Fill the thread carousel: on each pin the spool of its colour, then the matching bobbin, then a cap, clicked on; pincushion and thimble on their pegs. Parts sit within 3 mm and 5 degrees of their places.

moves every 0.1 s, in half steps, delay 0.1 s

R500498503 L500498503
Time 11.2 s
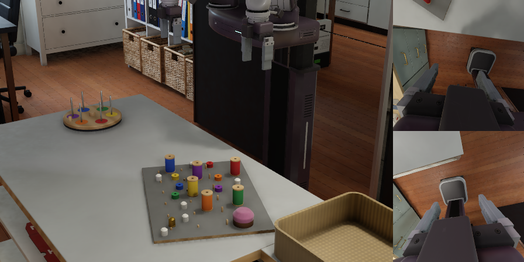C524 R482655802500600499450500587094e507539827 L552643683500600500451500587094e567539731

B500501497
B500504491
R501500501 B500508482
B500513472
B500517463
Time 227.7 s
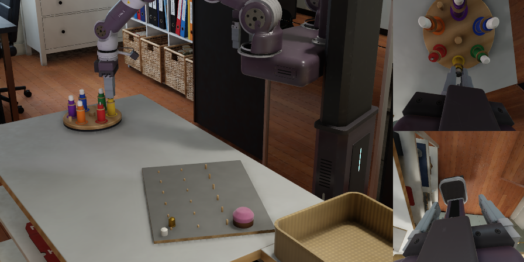C524 R549655784499600500561500579094e582539770 L432685731499600500505500600015e485587710

L503488500
hold
hold
hold
L501494499
L501488499
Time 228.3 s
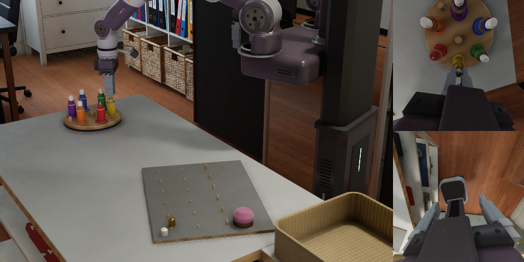C524 R549655784499600500561500579094e582539770 L433683731499600500505500600015e486586710

L503484500
L503486500
hold
L503496500
hold
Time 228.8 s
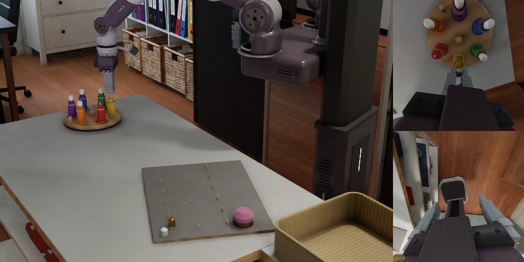C524 R549655784499600500561500579094e582539770 L433681731499600500505500600015e486584710

hold
L501498499500500500490
hold
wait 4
L503502500
L503506500
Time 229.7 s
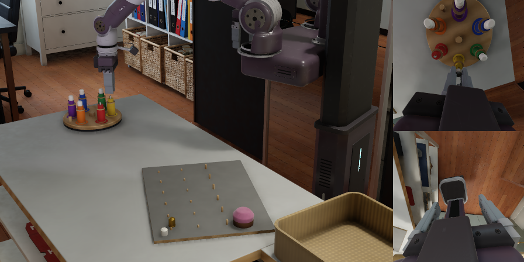C524 R549655784499600500561500579094e582539770 L433681731499600500505500600014e486584710

L503508500
L503508500
L503506500
L503506500
hold
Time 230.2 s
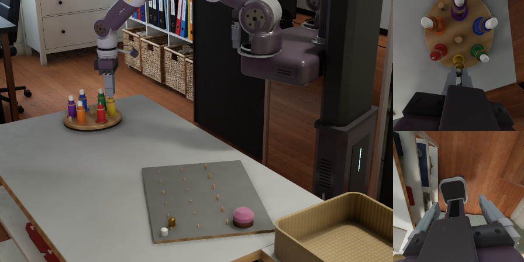C524 R549655784499600500561500579094e582539770 L433683731499600500505500600014e485586710

hold
hold
L501500499
L501502499500500500510
L503500500500500500507
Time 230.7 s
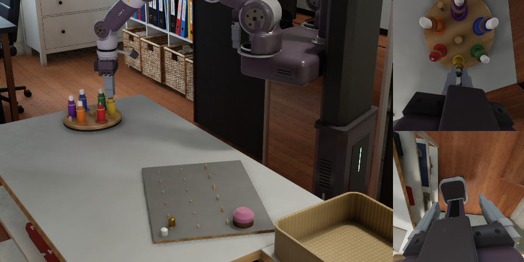C524 R549655784499600500561500579094e582539770 L432684731499600500505500600024e485587710

L503498500
hold
L503496500
L503484500
L503472500
L503476500
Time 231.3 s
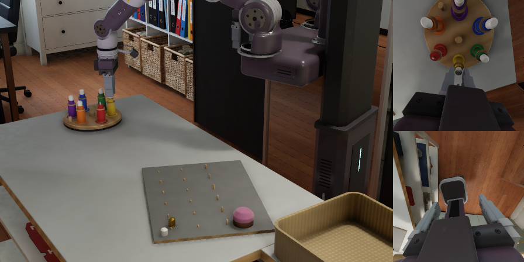C524 R549655784499600500561500579094e582539770 L433682731499600500505500600021e486585710

hold
hold
L500498500500500500485
hold
hold
